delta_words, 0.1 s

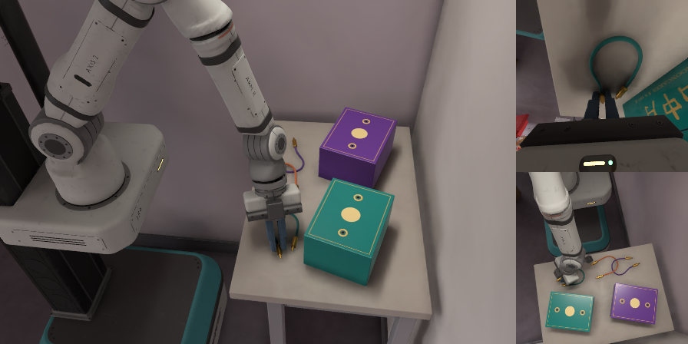R -6 781 566, 7 91 -41, 98 0 17, 9. Camera 1498, -4 71 71, 100 6 0

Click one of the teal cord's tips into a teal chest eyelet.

R right 2 up 3 near 1 tipaway 0 close 9
